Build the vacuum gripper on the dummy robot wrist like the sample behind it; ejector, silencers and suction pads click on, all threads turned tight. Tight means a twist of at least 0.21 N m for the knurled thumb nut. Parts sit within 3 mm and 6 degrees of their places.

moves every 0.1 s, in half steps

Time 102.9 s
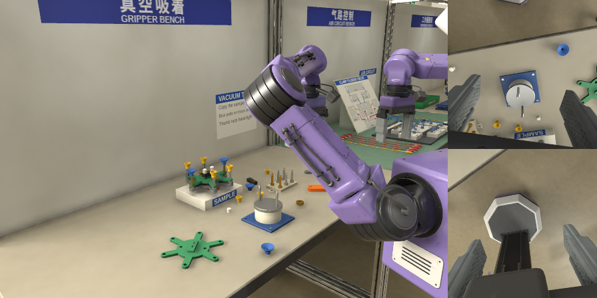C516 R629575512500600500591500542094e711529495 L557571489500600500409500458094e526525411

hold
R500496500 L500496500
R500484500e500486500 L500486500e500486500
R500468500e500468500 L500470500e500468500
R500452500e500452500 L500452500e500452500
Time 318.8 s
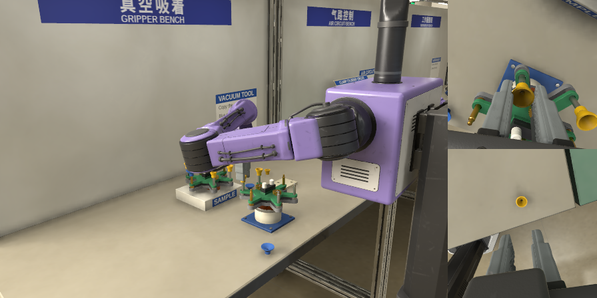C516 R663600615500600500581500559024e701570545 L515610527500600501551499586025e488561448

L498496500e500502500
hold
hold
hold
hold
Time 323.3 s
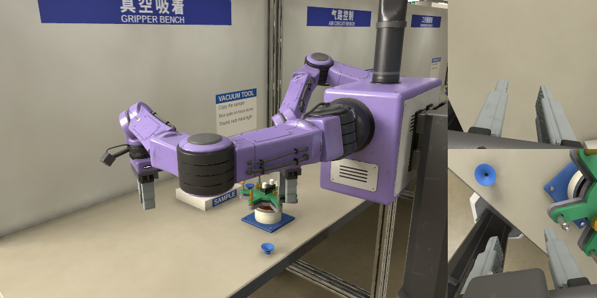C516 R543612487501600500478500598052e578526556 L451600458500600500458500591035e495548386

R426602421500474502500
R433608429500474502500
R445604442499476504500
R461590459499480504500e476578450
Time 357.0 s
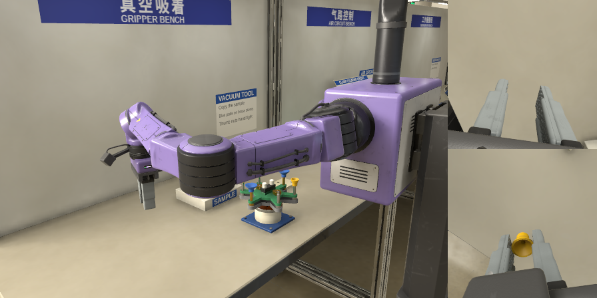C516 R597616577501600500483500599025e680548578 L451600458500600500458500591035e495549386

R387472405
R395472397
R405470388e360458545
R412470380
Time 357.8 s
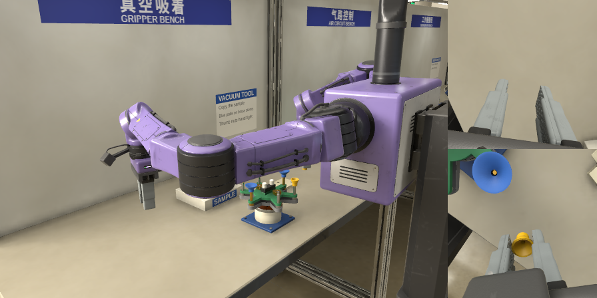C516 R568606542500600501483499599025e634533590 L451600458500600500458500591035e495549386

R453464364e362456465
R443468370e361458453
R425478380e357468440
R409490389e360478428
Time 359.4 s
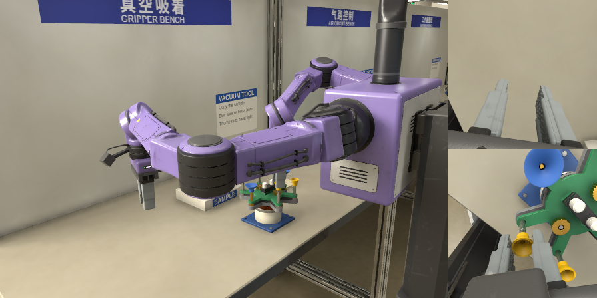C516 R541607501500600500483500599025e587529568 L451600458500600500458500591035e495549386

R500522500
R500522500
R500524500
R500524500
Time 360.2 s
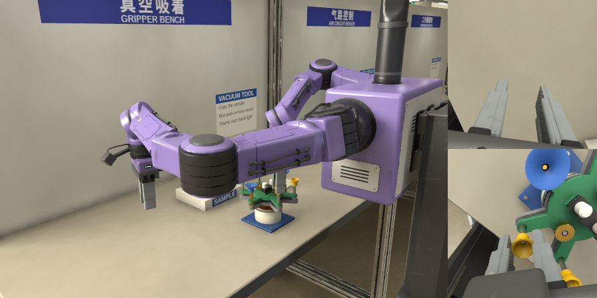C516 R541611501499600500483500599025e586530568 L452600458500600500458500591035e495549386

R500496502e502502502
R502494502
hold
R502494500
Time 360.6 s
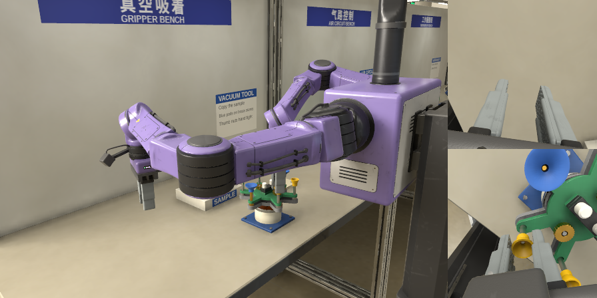C516 R541611501500600500483500599025e586531568 L451600458500600500458500591035e495549386

hold
hold
hold
R500500500
hold
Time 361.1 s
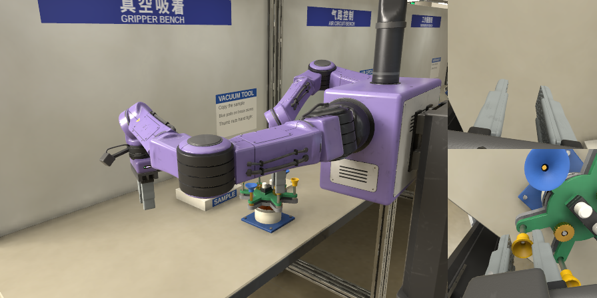C516 R541611501500600500483500599025e586531568 L451600458500600500458500591035e495549386

hold
hold
hold
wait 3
R500500500500500500510
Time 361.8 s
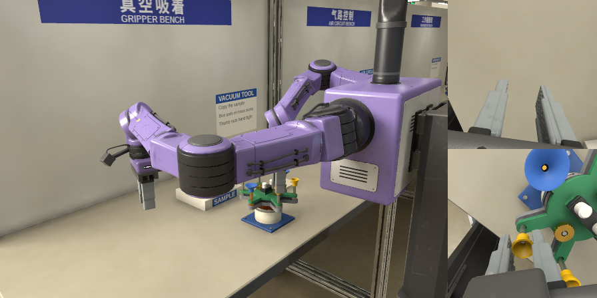C516 R541611501500600500483500599025e586531568 L451600458500600500458500591035e495549386

hold
hold
hold
R502494500
R502470500
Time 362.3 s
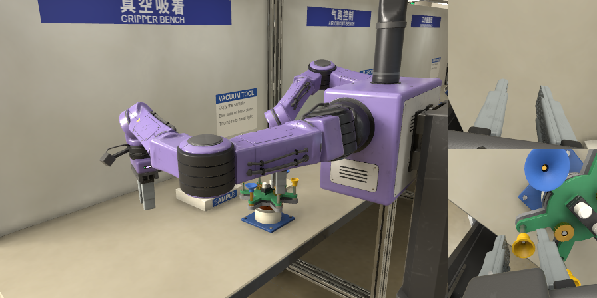C516 R541610501500600500483500599035e586531568 L451600458500600500458500591035e495549386

R502444498500504500500
R503428495500522500500e513452495
R506422491500542500540e517440489
R509424488500566500540e516432481
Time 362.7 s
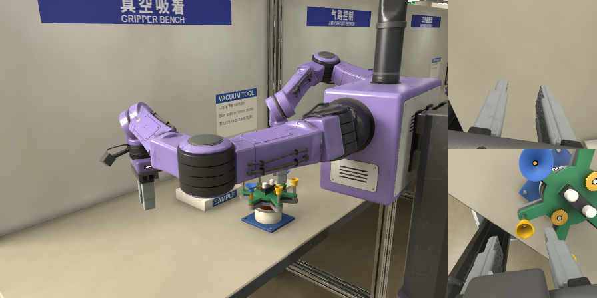C516 R541601501500600500492500600052e588524567 L451600458500600500458500591035e495549386

R509426486500580500533e520422473
R510428482500588500500e523418468
R510430482500590500500e526418464
R512430482500592500500e530420463
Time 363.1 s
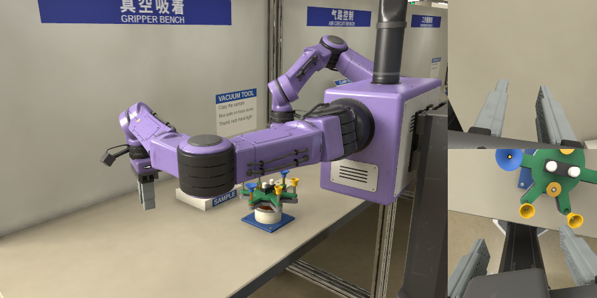C516 R543588498499600500543500590085e592511563 L451600458500600500458500591035e495549386

R512430482500590500500e532424462
R511434484498586500500e534430462
R509442486498574500500e532440464
R506460489498552498500e524460474
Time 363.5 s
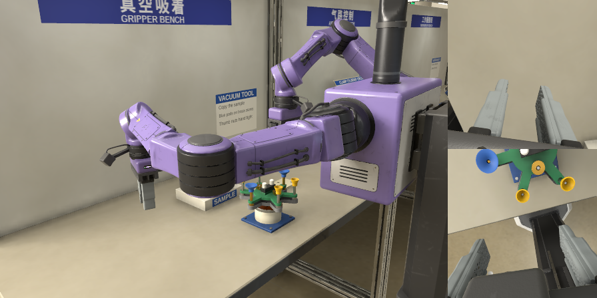C516 R544579496499600500576500565085e597500557 L451600458500600500458500591035e495549386

Re511480486
hold
R500498502500502500500
hold
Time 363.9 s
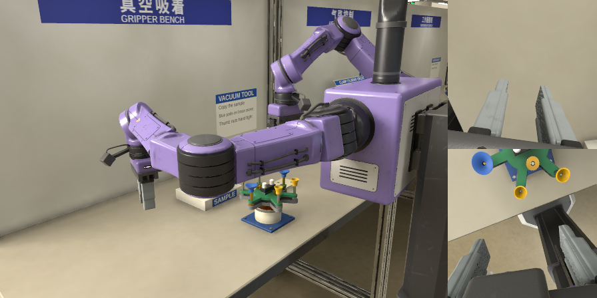C516 R545576495500600500583500556085e598497555 L451600458500600500458500591035e495549386

hold
hold
hold
hold
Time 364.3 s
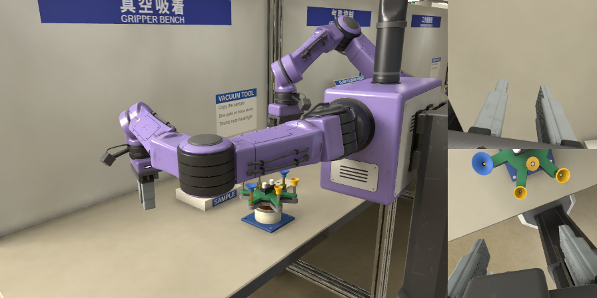C516 R545576495500600500583500556085e599497555 L451600458500600500458500591035e495549386

hold
hold
hold
hold
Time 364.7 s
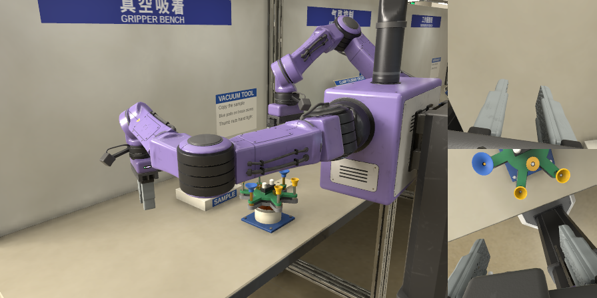C516 R545576495500600500583500556085e599497555 L451600458500600500458500591035e495549386

done
